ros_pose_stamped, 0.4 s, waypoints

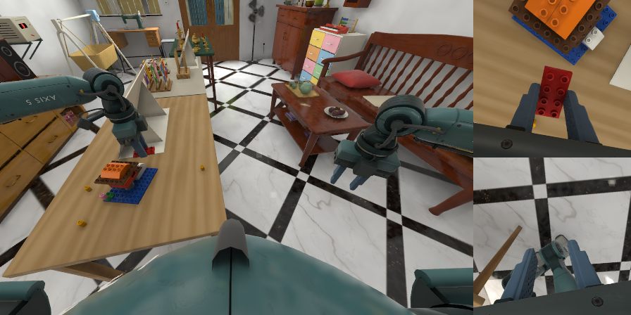R 358 -308 145, -1 0 -100, -45 -89 0, 39. L 495 294 155, 1 0 -100, 96 30 1, 31. Base. Head -1 46. Camera 110 -2 509, 69 -2 -72, -3 -100 0
right_pose: {position: {x: 0.3579, y: -0.3075, z: 0.1452}, orientation: {x: 0.973, y: -0.230, z: -0.002, w: 0.001}}
right_gripper: {position: 0.0386}
left_pose: {position: {x: 0.4946, y: 0.2944, z: 0.1551}, orientation: {x: 0.594, y: 0.805, z: 0.002, w: 0.003}}
left_gripper: {position: 0.0309}
base: {forward: 0.0000, left: 0.0000, turn_left: 0.000}
head: {pan: -0.026, tilt: 0.804}

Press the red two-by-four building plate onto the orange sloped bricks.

right_pose: {position: {x: 0.3579, y: -0.3073, z: 0.1453}, orientation: {x: 0.973, y: -0.230, z: -0.002, w: 0.001}}
left_pose: {position: {x: 0.4640, y: 0.3608, z: 0.1641}, orientation: {x: 0.710, y: 0.704, z: -0.001, w: 0.007}}
left_gripper: {position: 0.0001}
base: {forward: 0.0001, left: -0.0001, turn_left: 0.000}
